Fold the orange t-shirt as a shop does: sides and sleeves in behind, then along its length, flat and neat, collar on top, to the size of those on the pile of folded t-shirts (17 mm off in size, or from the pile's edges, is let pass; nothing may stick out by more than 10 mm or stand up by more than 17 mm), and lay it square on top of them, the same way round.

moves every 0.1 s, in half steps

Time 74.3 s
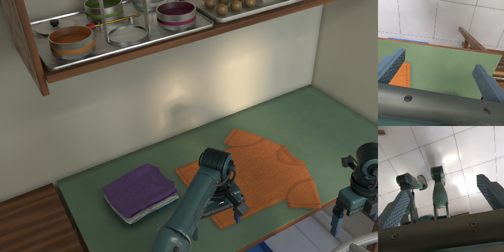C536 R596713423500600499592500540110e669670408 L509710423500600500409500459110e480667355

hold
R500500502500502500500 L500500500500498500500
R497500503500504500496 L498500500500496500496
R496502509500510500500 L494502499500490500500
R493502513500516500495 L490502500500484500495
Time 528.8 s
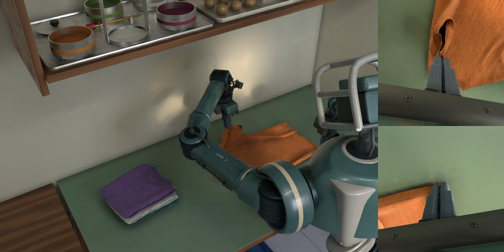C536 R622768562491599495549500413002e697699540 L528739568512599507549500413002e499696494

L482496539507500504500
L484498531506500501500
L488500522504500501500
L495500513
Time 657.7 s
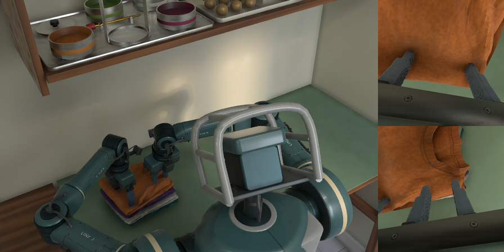C536 R468745506485597519578500562034e550685505 L438753494500600501559501420084e410701425

R498510501
R498510500
R498510500
R498510500
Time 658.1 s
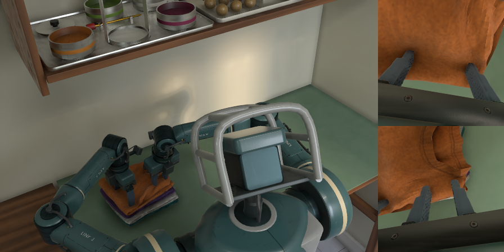C536 R467747506485597519578500562034e550686505 L438752494500600501559501420084e410701425

R498510500
R500510500
R500510502
R498510501
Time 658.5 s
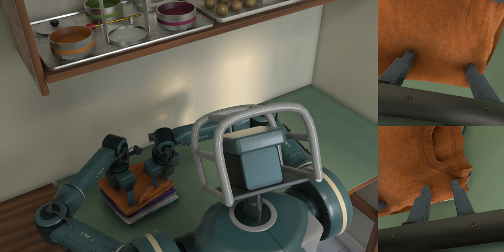C536 R467749506485597519578500562034e550687505 L438752494500600501559501420084e410701425

R498510501
R498510500
R498510500500502500500
R498510500
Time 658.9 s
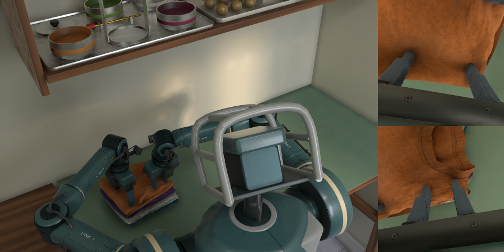C536 R467751506485597519579500562034e549688505 L438752494500600501559501420084e410701425

R498510500
R498510500
R498512500
R500500500
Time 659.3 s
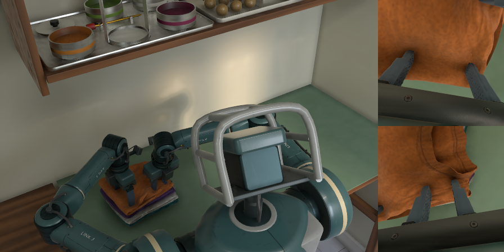C536 R467752506485597519579500561034e549689505 L438752494500600501559501420084e410701425

hold
hold
hold
R500502502
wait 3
R500502500
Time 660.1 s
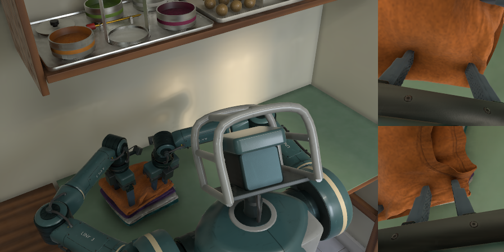C536 R467752506485597519579500561034e549688505 L438752494500600501559501420084e410701425

R502502499
R504504499
R504504499
R507504498
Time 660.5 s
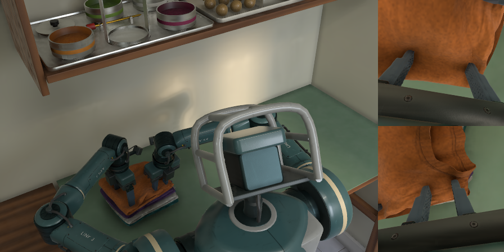C536 R468752505485597519579500562034e550688505 L438753494500600501559501420084e410701425

R507504498
R507506498
R507506498
R507506498
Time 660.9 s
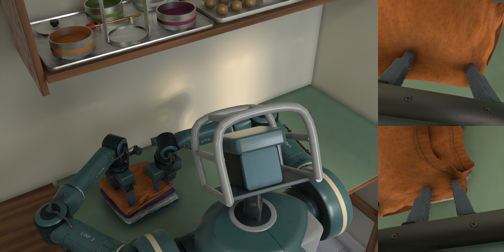C536 R469752505484597519579501561034e551688505 L438752494500600501559501420084e410701425

R506506500
R506506500
hold
R504504499
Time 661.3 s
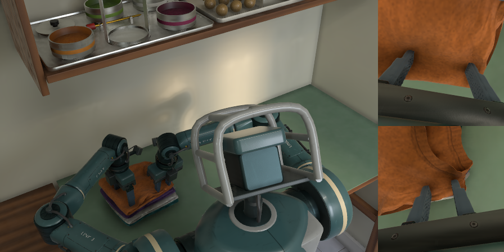C536 R470752505484597519579501561034e552688506 L438752494500600501559501420084e410701425

hold
R502504500500500498500
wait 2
R502502500 L500508498
R500500500500500498504 L500504498
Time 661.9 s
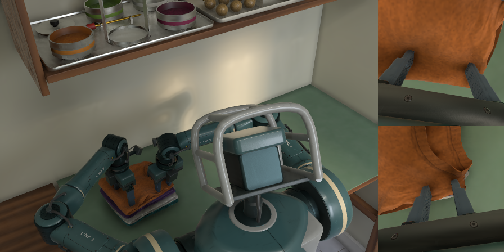C536 R470752504485597519579500562034e552688506 L438752494500600501559501420084e410701425

R500494500 L500498498
R500486500502500500504 L500490498
R500478500 L500480500
R500474502501500502506 L500472500
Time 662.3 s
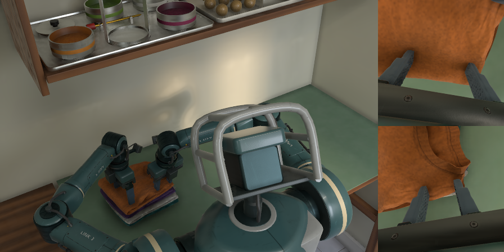C536 R470749504485597520579500562046e552687506 L438749494500600500559500420084e410700425

R500470502503500503500 L500466500
R502470499503500503506 L500464500500500500503
R508470494503500503500 L501462502500500500503
R513470489503500503506 L502462507
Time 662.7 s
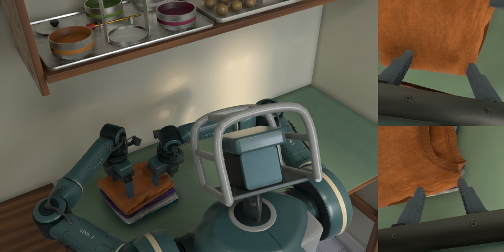C536 R471743504482596522579500562058e554684506 L438742494500600500559500420087e410696425

R518470484504500501500 L507462514
R523474481504500501506 L510464519
R524478477503500503500 L512466526
R523480475503500503506 L514468528
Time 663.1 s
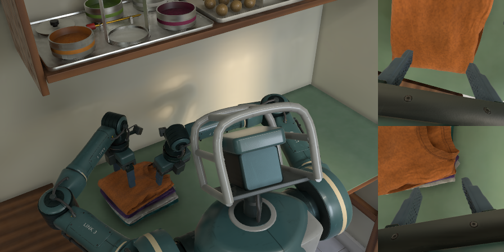C536 R476737499481595525579500562070e558680506 L440734499500600500559500420087e413692429

R522482477503500503500 L516472529
R521486474504498501506 L518476527
R521488474504500501500 L518478527
R519488474503500503504 L520480528
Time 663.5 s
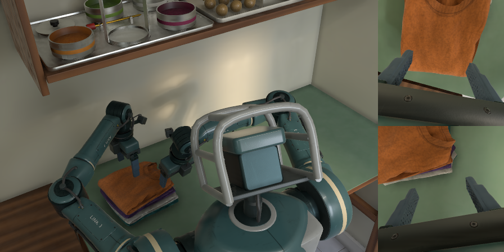C536 R481734494479594528579499562081e562677506 L443729505500600500560500420087e418689435

R516492475 L518484525
R516496477502500500503 L517488523500498500503
R513496481502500500500 L514490518
R508496483 L513494515
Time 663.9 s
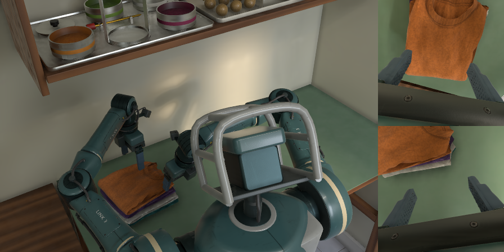C536 R484733490478593529579499562084e563675506 L447726509501600500560500420090e424687440

R504498491 L508496510
R503500495 L505498505
L501500502
R500500498502500500500
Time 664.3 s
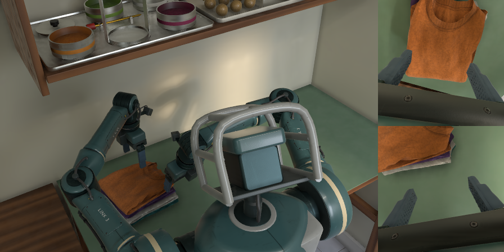C536 R484733489478593529578499562084e564675506 L448726511500600500560500420090e425687441

hold
R500500500500500500500
hold
L498500500
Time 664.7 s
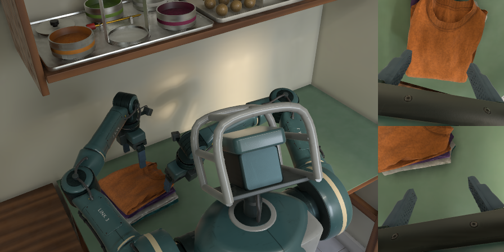C536 R484733488478593529578499562084e564675506 L448726511500600500560500420090e425687441

L492500498500500500497
L486502497
L481502493500502502497
L475506492
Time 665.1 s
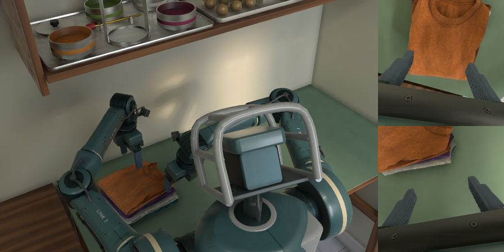C536 R484733489478593529578499562084e564675506 L444726510500600500560500420084e424687440

L469508490500500500497
L467512490
L466514489500500500497
L469516490
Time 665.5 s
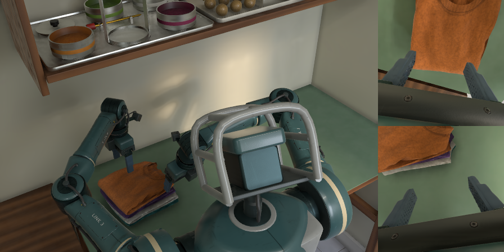C536 R484733489478593529578499562084e564675506 L437729507500600500560500420078e420688437

L471520493500500500497
L473526493
L473530491500500500497
L477532492
